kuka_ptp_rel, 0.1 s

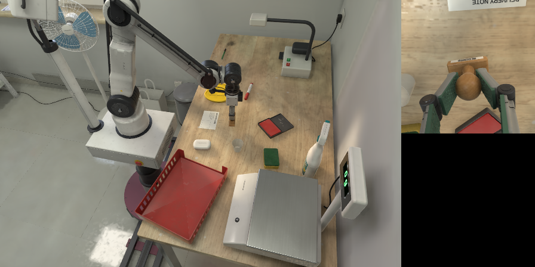R joints 78 17 137 0 90 3, 136 -498 94, 0 0 -100, 99 15 0, 23. Torso joints 320. Base. Camera -770 -666 1077, 60 23 -77, 26 -96 -8

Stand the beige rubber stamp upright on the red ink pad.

PTP_REL {A1 0.21, A2 1.84, A3 -1.22, A4 0.07, A5 -0.14, A6 -4.08}
GRIP(0.0)
